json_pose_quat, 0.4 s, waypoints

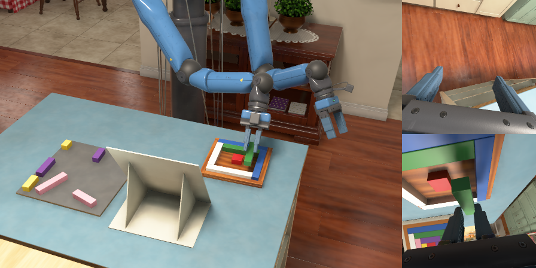R 618 89 87, 57 -28 -77, 43 90 -1, 22. L 599 403 105, 60 22 -77, 62 -74 27, 94. Base. Camera 1862 -331 1031, -81 16 -56, 18 98 2
{"right": {"position": [0.618, 0.089, 0.087], "rotation": [0.329, 0.205, 0.918, -0.078], "gripper": 0.022}, "left": {"position": [0.599, 0.403, 0.105], "rotation": [0.015, 0.867, 0.363, 0.341], "gripper": 0.094}, "base": [0.000, 0.000, 0.000]}

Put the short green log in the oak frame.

{"right": {"position": [0.620, 0.098, 0.071], "rotation": [0.330, 0.220, 0.915, -0.078], "gripper": 0.017}, "left": {"position": [0.599, 0.402, 0.106]}}
